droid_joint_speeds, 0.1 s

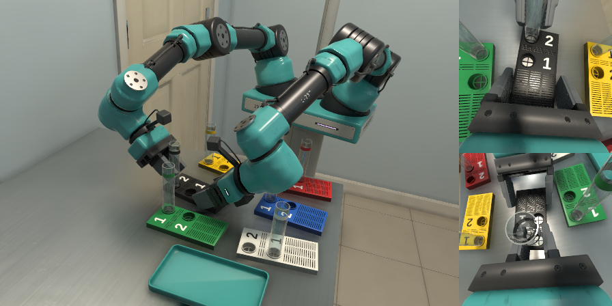R joints -4 77 30 33 78 80, 826 -42 54, -8 79 -61, 99 11 0, 24. L joints -4 72 46 34 64 78, 808 51 22, 0 -77 -64, -100 0 0, 75. Camera 1372 399 484, -77 -43 -47, -52 85 8

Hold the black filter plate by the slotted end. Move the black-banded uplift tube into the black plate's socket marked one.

[0.00, 0.00, -0.01, 0.00, 0.01, 0.01, 0.99, 0.00, 0.06, -0.02, 0.02, -0.03, -0.04, 0.32]
